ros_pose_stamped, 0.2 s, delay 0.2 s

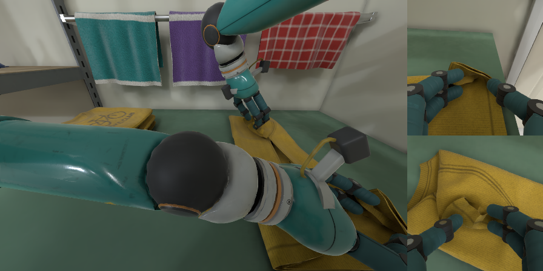R 583 -60 907, 24 -44 -87, -85 -53 3, 29, tips 0 -24 145, 12 22 147, -12 23 147. L 324 -171 894, 16 -93 -34, -99 -17 0, 29, tips 0 23 145, 12 -22 146, -12 -23 146. Base. Head 10 30. Camera 197 16 1064, 85 15 -50, 17 -98 0
right_pose: {position: {x: 0.5832, y: -0.0596, z: 0.9067}, orientation: {x: 0.845, y: -0.468, z: 0.220, w: 0.137}}
right_gripper: {position: 0.0292}
right_thumb: {thumb_x: 0.0000, thumb_y: -0.0238, thumb_z: 0.1451}
right_index: {index_x: 0.0115, index_y: 0.0223, index_z: 0.1467}
right_middle: {middle_x: -0.0115, middle_y: 0.0229, middle_z: 0.1465}
left_pose: {position: {x: 0.3243, y: -0.1713, z: 0.8942}, orientation: {x: 0.624, y: -0.528, z: 0.441, w: 0.370}}
left_gripper: {position: 0.0289}
left_thumb: {thumb_x: 0.0000, thumb_y: 0.0235, thumb_z: 0.1453}
left_index: {index_x: 0.0115, index_y: -0.0221, index_z: 0.1464}
left_middle: {middle_x: -0.0115, middle_y: -0.0229, middle_z: 0.1464}
base: {forward: 0.0000, left: 0.0000, turn_left: 0.000}
head: {pan: 0.176, tilt: 0.524}

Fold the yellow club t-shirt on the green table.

right_pose: {position: {x: 0.5800, y: -0.0474, z: 0.9200}, orientation: {x: 0.843, y: -0.479, z: 0.211, w: 0.123}}
right_gripper: {position: 0.0300}
right_thumb: {thumb_x: 0.0000, thumb_y: -0.0239, thumb_z: 0.1450}
right_index: {index_x: 0.0115, index_y: 0.0224, index_z: 0.1467}
right_middle: {middle_x: -0.0115, middle_y: 0.0231, middle_z: 0.1463}
left_pose: {position: {x: 0.3214, y: -0.1459, z: 0.9057}, orientation: {x: 0.635, y: -0.537, z: 0.424, w: 0.357}}
left_gripper: {position: 0.0291}
left_thumb: {thumb_x: 0.0000, thumb_y: 0.0243, thumb_z: 0.1458}
left_index: {index_x: 0.0115, index_y: -0.0222, index_z: 0.1463}
left_middle: {middle_x: -0.0115, middle_y: -0.0237, middle_z: 0.1469}
base: {forward: 0.0001, left: -0.0002, turn_left: 0.000}
